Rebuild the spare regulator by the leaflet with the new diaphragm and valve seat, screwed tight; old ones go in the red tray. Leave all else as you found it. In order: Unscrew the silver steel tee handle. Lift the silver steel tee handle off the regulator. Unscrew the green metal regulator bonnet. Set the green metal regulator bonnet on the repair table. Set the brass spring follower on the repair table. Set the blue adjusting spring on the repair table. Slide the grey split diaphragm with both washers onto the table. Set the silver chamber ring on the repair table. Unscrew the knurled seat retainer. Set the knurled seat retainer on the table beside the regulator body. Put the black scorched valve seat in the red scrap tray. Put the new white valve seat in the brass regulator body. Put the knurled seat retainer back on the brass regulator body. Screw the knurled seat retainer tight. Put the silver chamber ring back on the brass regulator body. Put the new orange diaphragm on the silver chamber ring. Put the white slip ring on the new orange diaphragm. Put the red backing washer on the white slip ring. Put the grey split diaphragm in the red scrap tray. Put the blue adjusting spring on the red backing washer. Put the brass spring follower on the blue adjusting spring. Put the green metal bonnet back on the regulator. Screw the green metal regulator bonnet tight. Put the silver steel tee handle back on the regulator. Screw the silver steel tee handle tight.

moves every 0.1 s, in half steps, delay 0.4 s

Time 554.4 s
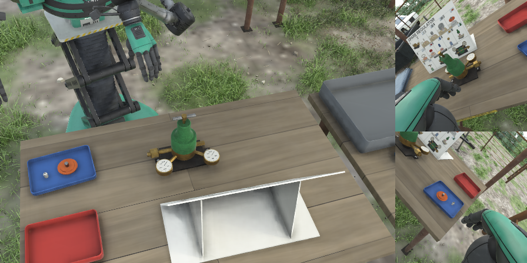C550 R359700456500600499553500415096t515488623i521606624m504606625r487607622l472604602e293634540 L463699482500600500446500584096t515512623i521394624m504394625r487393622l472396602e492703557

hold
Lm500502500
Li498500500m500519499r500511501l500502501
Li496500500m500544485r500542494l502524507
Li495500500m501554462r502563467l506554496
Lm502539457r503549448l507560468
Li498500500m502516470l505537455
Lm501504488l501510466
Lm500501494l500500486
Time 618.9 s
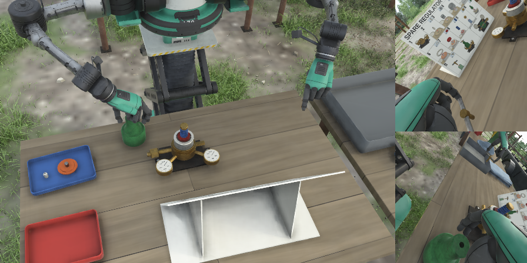C550 R458723447499600500599501511059t515510625i524583625m506584625r490540562l478539556e378671502 L597710464500600500531500595043t515492625i515415625m506455563r490457556l478458551e621677568

hold
R500478500t500504500i500495500m500495500
R500454500t500510500i500489500m500489500
R504424499t500511500i500489500m500489500
R515406494500504500500t500503499i500499500m500499499
R535414485500524500500t501509499i499496500m500496499r500500498l500501499
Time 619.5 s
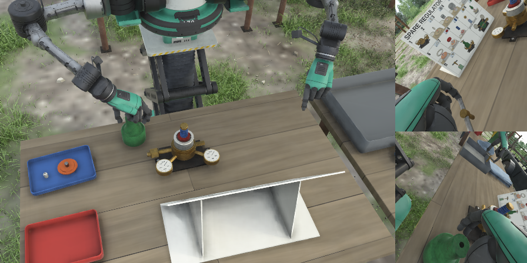C550 R458723447499600500599501511059t515510625i524584625m506584625r490540566l478539559e378671502 L597711464500600500531500595043t515492625i515415625m506455563r490457556l478458551e621677568

R552436477500550500500t500503500i500498500m500498500r500501500l500500501
R569462470500574500500t500503500m500497500r500501500l501500500
R580482465500588500500t499499500r500500501l501500501
R588494462500592500500e540476447
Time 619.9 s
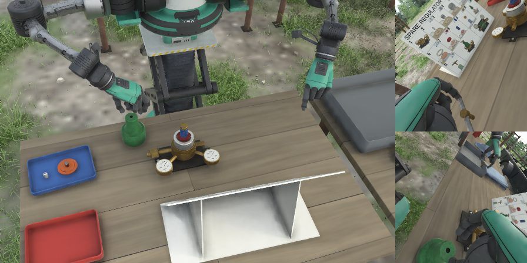C550 R460706446500600499600500508041t515519624i524575625m506575625r490540566l478539559e379668499 L597710464500600500531500595043t515492625i515415625m506455563r490457556l478458551e621676568

R593500461498592498500
R595500461496592499500
R593502461498590500500
R573504468496570499500
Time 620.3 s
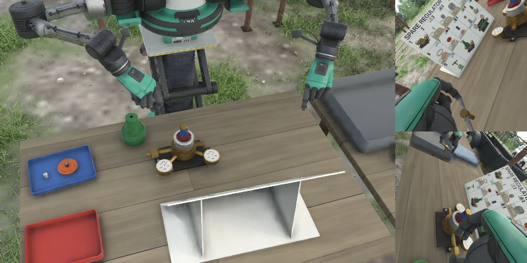C550 R475699439499600501588501453034t515523624i524572625m506572625r490541566l479539559e385665490 L597710464500600500531500595043t515492625i515415625m506455563r490457556l478458551e621676568

R543512480496544499500e564484463
R518510490498522500500
R504504499
hold
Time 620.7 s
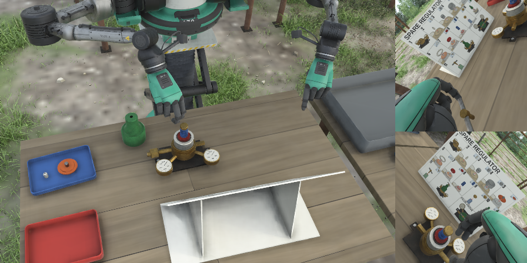C550 R495699431500600501542501409034t515522624i524572625m506572625r490540566l479539560e404660475 L597711464500600500531500595043t515492625i515415625m506455563r490457556l478458551e621676568

hold
hold
hold
R500514500
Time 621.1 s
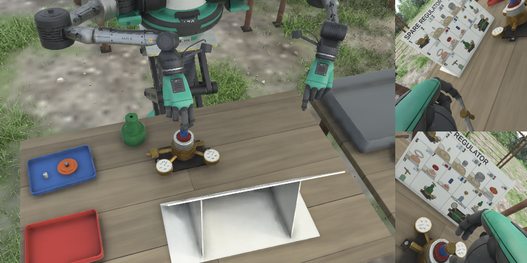C550 R499700429501600500528500404034t515522624i524572625m506572625r490540566l479539560e408659473 L597710464500600500531500595043t515492625i515415625m506455563r490457556l478458551e621676568

R500528500
R500534500
R500532498
R500520500
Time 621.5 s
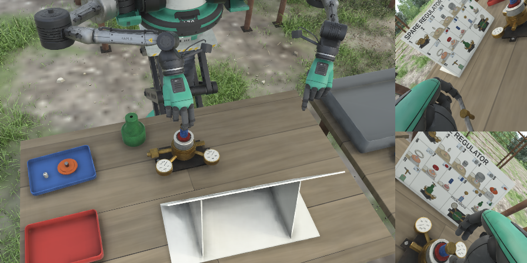C550 R499701429500600500528500404034t515522624i524572625m506572625r490540566l479539560e408659472 L597710464500600500531500595043t515492625i515415625m506455563r490457556l478458551e621676568

hold
hold
hold
Rt500504500i500495500m500496500
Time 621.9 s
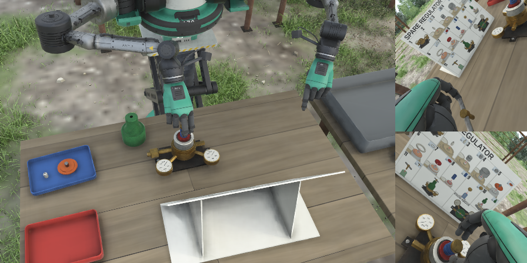C550 R499708429500600500528500404034t515522624i524572625m506572625r490540566l479539560e408662472 L597711464500600500531500595043t515492625i515415625m506455563r490457556l478458551e621676568

hold
Rt500504500i500495500m500496500
Rt500503500i500495500m500496500
Rt500503500i500495500m500496500
Rt500503500i500495500m500496500
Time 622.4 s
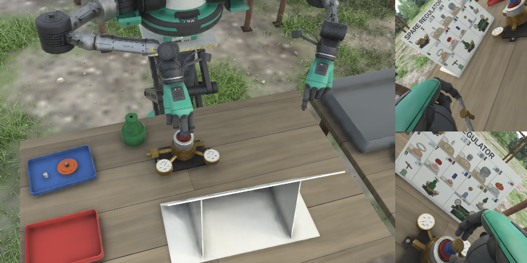C550 R499708429500600500528500404028t515525624i524568625m506569625r490540566l479539560e408662472 L597711464500600500531500595043t515492625i515415625m506455563r490457556l478458551e621676568

Rt500504500i500495500m500496500
Rt500499500i499500500m500496500
Rm500496500
Rt501504499i499496499m500500499
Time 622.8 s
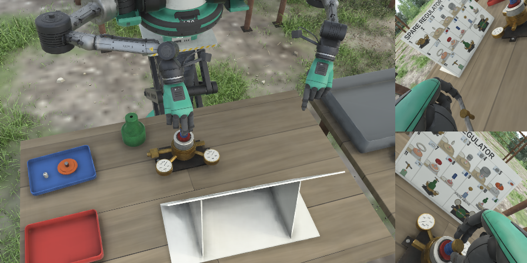C550 R499708429500600500528500404020t515528624i524563626m506564625r490540566l479539560e408662472 L597710464500600500531500595043t515492625i515415625m506455563r490457556l478458551e621676568

Rt501510498i500494499m500499499r500500498l500500498
Rt501509498r500500497
Rt501508498m500498499r500500497l500500497
Rt501508498i499494498r500500497
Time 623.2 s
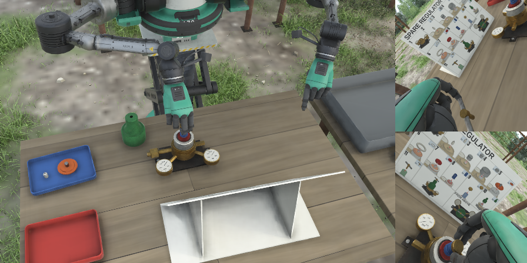C550 R499708429500600500528500404019t515527624i523562626m506561625r490540566l479539560e408662472 L597711464500600500531500595043t515492625i515415625m506455563r490457556l478458551e621676568

Rm500497499r500500497l501501498
Rr500500497l501501498
hold
R498490500r500500497l500500498
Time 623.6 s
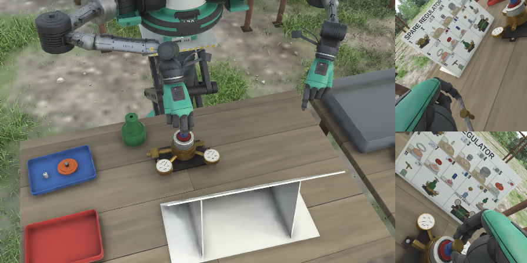C550 R499708429500600500528500404017t515529624i524562626m506561625r490540563l479539557e408662472 L597710464500600500531500595043t515492625i515415625m506455563r490457556l478458551e621676568

R496474497l500500498
R476468484r500501498l500500498
R442478465r500501498l500501498
R417490447e447504533
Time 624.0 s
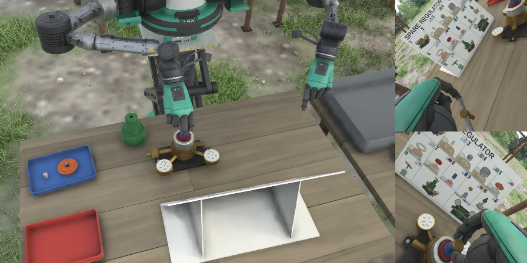C550 R499707429500600500528500404017t515529624i524561626m506561625r490540560l479540554e408662472 L597711464500600500531500595043t515492625i515415625m506455563r490457556l478458551e621676568

R404496440e446506537
R400498437t502509498i499493498r499501499l500501499e450508537
R400500437t502510498i498493498
R400502437t502512498i498492498m500497499r500502499
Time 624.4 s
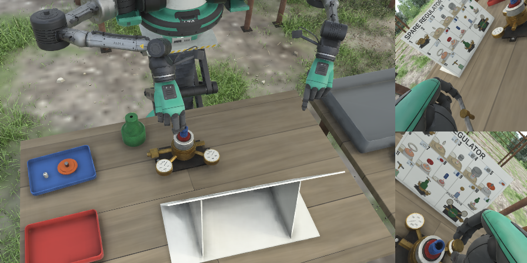C550 R488703422500600500528500404017t515529624i524561626m506561625r490541557l479541552e401661476 L597711464500600500531500595043t515492625i515415625m506455563r490457556l478458551e621676568

R400506439t502512497
R407526444r500501500
R424556453
R450586468
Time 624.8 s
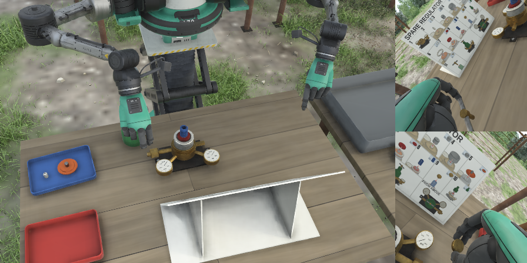C550 R466703408500600500528500404017t515530624i524562626m506561625r490542556l478542551e392664484 L597710464500600500531500595043t515492625i515415625m506455563r490457556l478458551e621676568

R476606484
R494612497e500518498
R502608502
R502590502
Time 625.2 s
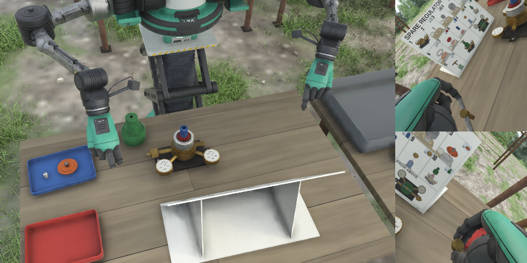C550 R450714398500600501529500404017t515530624i524562626m506561625r490543556l478542551e388668487 L597710464500600500531500595043t515492625i515415625m506455563r490457556l478458551e621676568

R502566502
R500540502
R500520502t503511497i498491497
R502510500
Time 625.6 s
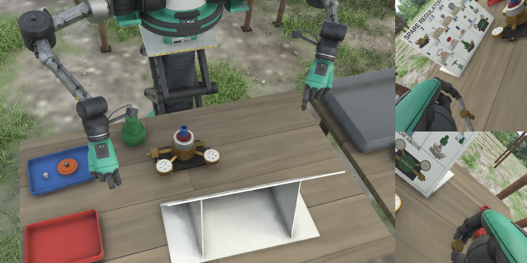C550 R449737398500600500528500404017t515530624i524562626m506561625r490543556l478542551e389673486 L597711464500600500531500595043t515492625i515415625m506455563r490457556l478458551e621677568

hold
hold
Rt502509497i499492497
Rt502508498i499493497m500498499
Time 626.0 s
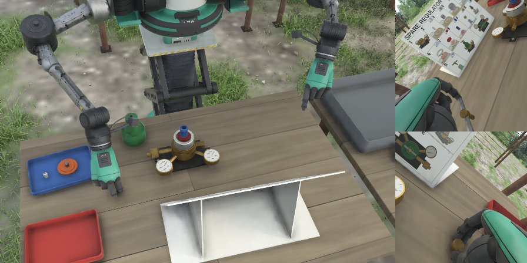C550 R449743398500600500528500404017t515530624i523561626m506561625r490543556l478542551e390674485 L597710464500600500531500595043t515492625i515415625m506455563r490457556l478458551e621677568

Rt501504499i500497499m500499500
Rt500501500i500500501m500501500
Rt500499500i500501500
Rt500499500i499502500m500502500
Rt500498500i499502500m500503500
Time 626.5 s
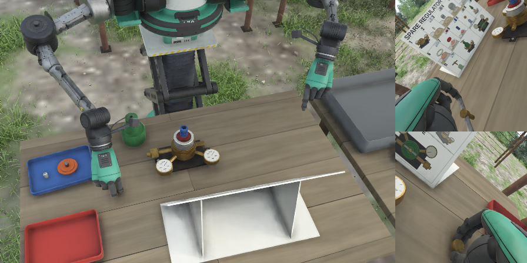C550 R449743398500600500528500404017t515529624i524561625m506561625r490543556l478542551e390674485 L597711464500600500531500595043t515492625i515415625m506455563r490457556l478458551e621677568

Rt500498500i500503500m500503500
Rt500496500i500508500m500505500r500498503l500499503
Rt500498500i500509499r500497504
Ri500507499r500498507l501498506
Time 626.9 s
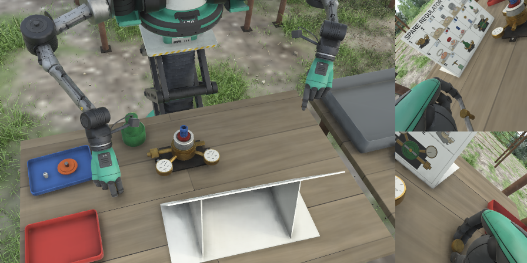C550 R449743398500600500528500404021t515527624i523563626m506563625r490543556l478542551e390674485 L597711464500600500531500595043t515492625i515415625m506455563r490457556l478458551e621677568

Ri501503500l500499503
Rt501500500i501498500m500501500r500500504l500500503
Rr500500502l500500502
Rr500500502
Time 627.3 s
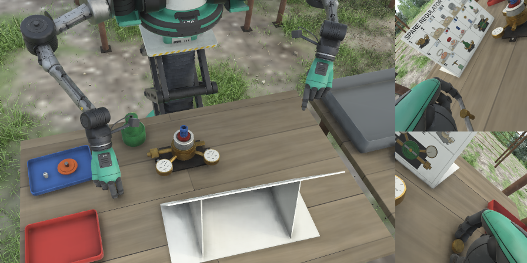C550 R449743398500600500528500404030t515524624i523571625m506568625r490541559l478541554e390674485 L597710464500600500531500595043t515492625i515415625m506455563r490457556l478458551e621677568

hold
Rr500500501l501500501
Rt500501500
R500496500t500498500i500502500m500502500
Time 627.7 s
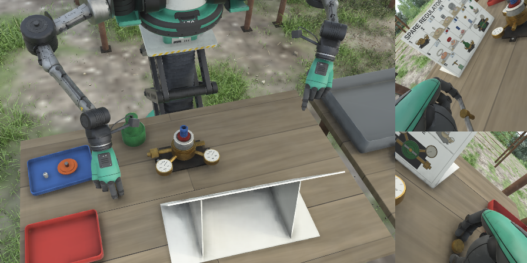C550 R449743398500600500528500404030t515524624i524570625m507569625r490540565l478540558e390674485 L597710464500600500531500595043t515492625i515415625m506455563r490457556l478458551e621677568

R500480502l500499501
R498456500
R498424500
R500400500
R502382500
R505380505e497466504
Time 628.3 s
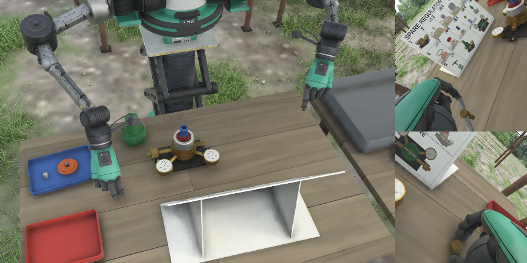C550 R449739398500600500528500404034t515522624i524572625m507571625r490540566l479539560e389673486 L597711464500600500531500595043t515492625i515415625m506455563r490457556l478458551e621677568

R528388518
R554406534
R582442550
R598476561
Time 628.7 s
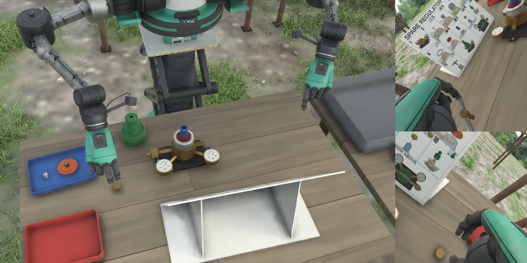C550 R450715398501600500528499404034t515522624i524572625m507571625r490540566l479539560e388668487 L597711464500600500531500595043t515492625i515415625m506455563r490457556l478458551e621677568

R606494566
R606500566e539486467
R606500566e548480464
R604502566e554480463
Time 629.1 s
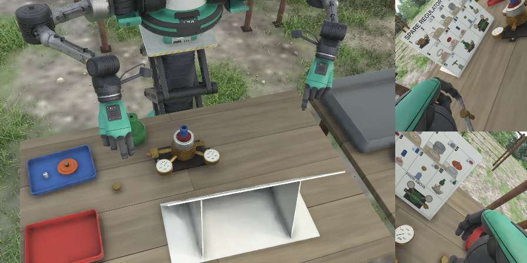C550 R466701408500600500528500404034t515522624i524572625m507571625r490540566l479539560e392664484 L597710464500600500531500595043t515492625i515415625m506455563r490457556l478458551e621677568

R592520560
R574536547
R542548528
R515544510
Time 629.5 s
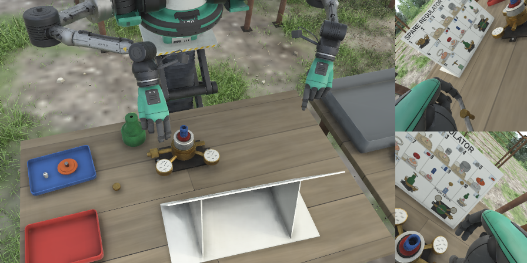C550 R488702422500600500528500404034t515522624i524572625m507571625r490540566l479539560e401660476 L597710464500600500531500595043t515492625i515415625m506455563r490457556l478458551e621676568

R500528502
hold
hold
hold
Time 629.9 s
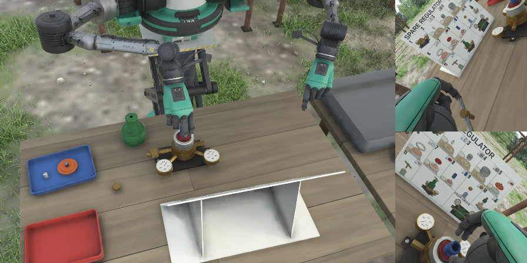C550 R499711429500600500528500404034t515522624i524572625m507571625r490540566l479539560e408662472 L597711464500600500531500595043t515492625i515415625m506455563r490457556l478458551e621676568

Rt500503500i500498500m500498500
Rt500505500i500496500m500496500
Rt500505500m500496500
Rt500505500i500496500m500496500
Rt500504500i500496500m500496500
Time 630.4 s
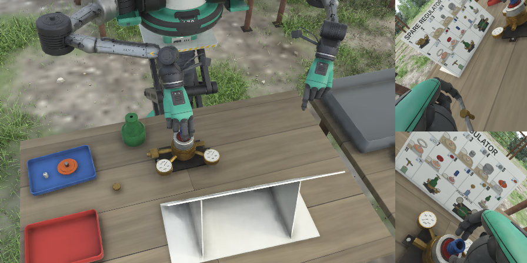C550 R499712429500600500528500404034t515522624i524572625m507571625r490540566l479539560e408663472 L597710464500600500531500595043t515492625i515415625m506455563r490457556l478458551e621676568

Rt500504500i500496500m500496500
Rt500504500i500496500m500496500
Rt500499500i500496500m500496500
Rt500503499i499500500m500499500
